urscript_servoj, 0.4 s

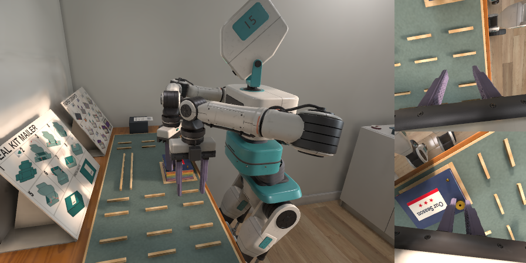R joints 101 -5 -90 76 -80 92 115, 417 98 73, 0 0 -100, 56 83 0, 21. L joints 130 64 -120 119 -72 88 141, 380 295 91, 1 0 -100, -100 -2 -1, 60. Torso joints 306. Base. Camera 503 885 505, -21 -91 -35, -98 21 3
servoj([1.7564, -0.0854, -1.5647, 1.3258, -1.3882, 1.6051, 2.0055]) # right
rq_move(214) # right
servoj([2.2770, 1.1217, -2.0904, 2.0740, -1.2575, 1.5419, 2.4597]) # left
rq_move(135) # left
set_torso([0.306])
set_base([0.000, 0.000, 0.0000])

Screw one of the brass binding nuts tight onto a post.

servoj([1.7679, -0.0856, -1.5824, 1.3283, -1.3741, 1.5895, 2.6320]) # right
rq_move(194) # right
servoj([2.2777, 1.1213, -2.0898, 2.0730, -1.2563, 1.5431, 2.4592]) # left
set_base([0.000, 0.000, -0.0003])
